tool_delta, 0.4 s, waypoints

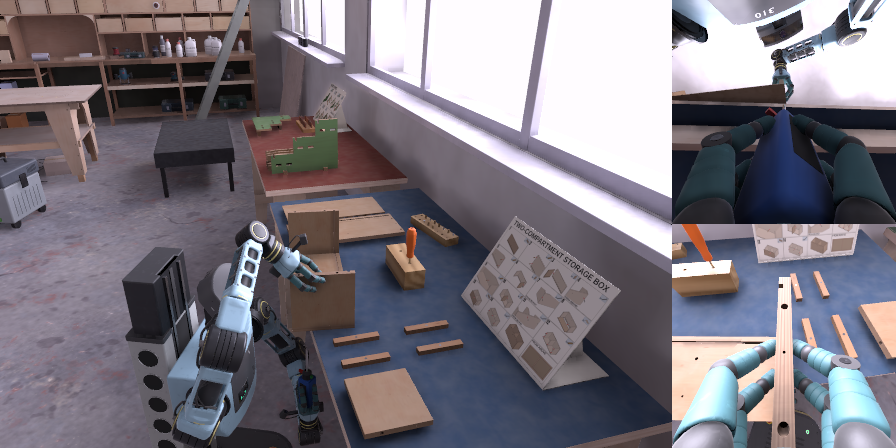R -59 725 1152, 73 67 9, 12 0 -99, 7, tips 19 -11 129, 19 12 130, -19 12 130, -19 -11 131. L -94 1094 1151, 0 -100 -3, 22 3 -98, 15, tips 20 15 128, 19 -16 130, -19 -16 129, -19 18 129. Base. Camera 1735, 0 43 90, 100 1 0

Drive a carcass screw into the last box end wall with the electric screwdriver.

R522499523507501495493t500540466i500450440m500450440r500550440 L500500501500500500485t497462473i500551446m500551448r500448447 B500500500
